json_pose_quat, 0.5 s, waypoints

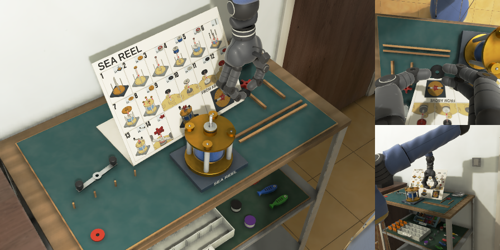R 654 -219 137, -15 2 -99, 13 99 0, 22, tips 0 -25 159, 15 19 161, -15 20 161. Base. Camera 54 594 1039, 49 -49 -72, -70 -72 1
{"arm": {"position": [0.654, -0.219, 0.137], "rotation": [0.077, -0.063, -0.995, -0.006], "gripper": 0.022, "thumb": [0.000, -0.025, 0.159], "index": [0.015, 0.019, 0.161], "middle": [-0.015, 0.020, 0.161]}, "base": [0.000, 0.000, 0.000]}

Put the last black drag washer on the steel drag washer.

{"arm": {"position": [0.640, -0.091, 0.207], "rotation": [0.020, -0.075, -0.997, -0.002], "gripper": 0.008, "thumb": [0.000, -0.020, 0.158], "index": [0.015, 0.015, 0.159], "middle": [-0.015, 0.016, 0.159]}}
